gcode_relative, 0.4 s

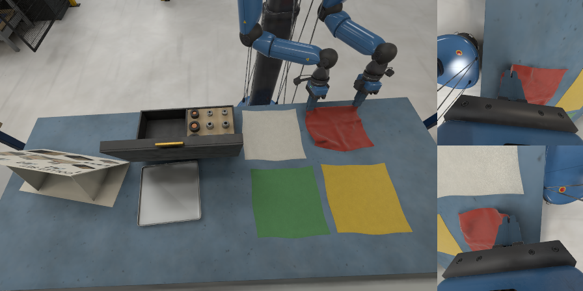R 353 75 41, 27 0 -96, -96 0 -27, 3. L 355 291 44, 27 0 -96, 96 0 27, 2. Base. Camera 896 -363 788, -46 0 -89, 8 100 -4

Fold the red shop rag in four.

T1 G91 G1 X-11.2 Y-0.5 Z-10.5 A-0.1 B1.5 C0.0 S25.0
T2 G91 G1 X-13.5 Y-0.3 Z-12.8 A-0.1 B1.1 C0.0 S24.9
